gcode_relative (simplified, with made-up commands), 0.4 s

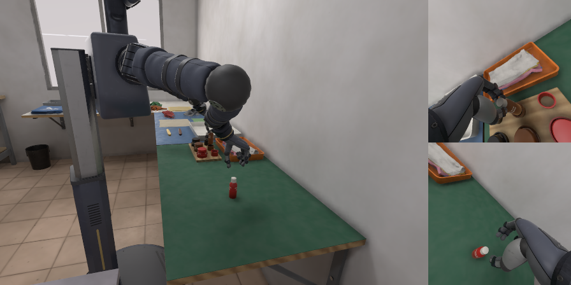R 390 -288 155, 0 0 -100, 99 -11 0, 44, tips 15 18 124, 23 76 125, 6 77 126, -10 40 66, -21 39 60. L 573 202 140, 0 -1 -100, -99 11 0, 12, tips 15 -31 124, 24 -60 126, 6 -56 125, -10 -43 56, -22 -42 51. Base. Camera -120 -930 522, 51 80 -33, 85 -53 3

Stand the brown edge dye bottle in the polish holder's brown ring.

T1 G91 G1 X0.0 Y0.0 Z0.0 A0.0 B0.0 C0.0 S44.1
T2 G91 G1 X0.2 Y0.0 Z-9.1 A0.0 B0.0 C0.0 S0.0
